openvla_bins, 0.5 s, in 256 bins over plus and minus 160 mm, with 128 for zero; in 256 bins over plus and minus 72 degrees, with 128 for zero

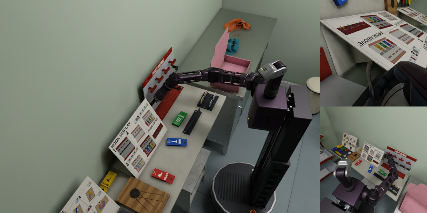R -25 -56 1817, -49 18 86, -41 82 -40, 0, tips 15 32 90, 16 46 92, 5 37 56, -8 35 50, -18 34 45. Base. Camera 1527, -6 -66 -75

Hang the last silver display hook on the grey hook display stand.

127 137 139 128 128 128 1 128 128 128 128 128 128 128 128 128 128 128 128 128 128 128 128 128 128
